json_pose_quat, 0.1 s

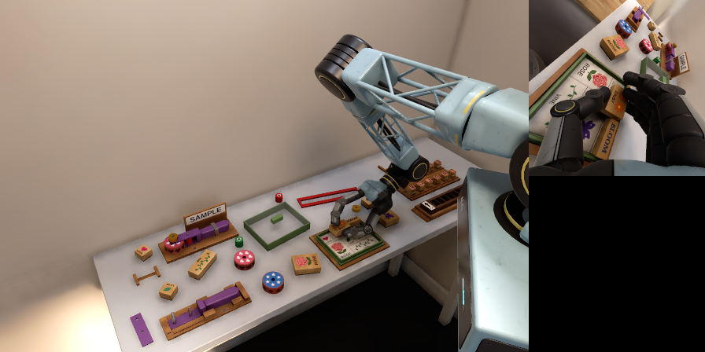R 407 -366 55, 56 64 -53, 81 -29 51, 19, tips 0 -23 175, 30 18 177, 0 19 178, -30 24 178. Base. Camera 302 582 915, 29 -76 -59, -94 -35 0
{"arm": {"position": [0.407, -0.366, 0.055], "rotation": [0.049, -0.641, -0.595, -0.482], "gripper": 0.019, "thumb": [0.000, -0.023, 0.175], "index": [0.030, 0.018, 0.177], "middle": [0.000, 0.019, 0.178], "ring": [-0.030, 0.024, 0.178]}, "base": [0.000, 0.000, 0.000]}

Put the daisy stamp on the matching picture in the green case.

{"arm": {"position": [0.407, -0.366, 0.051], "rotation": [0.049, -0.642, -0.595, -0.482], "gripper": 0.004, "thumb": [0.000, -0.017, 0.173], "middle": [0.000, 0.019, 0.177], "ring": [-0.030, 0.015, 0.175]}}
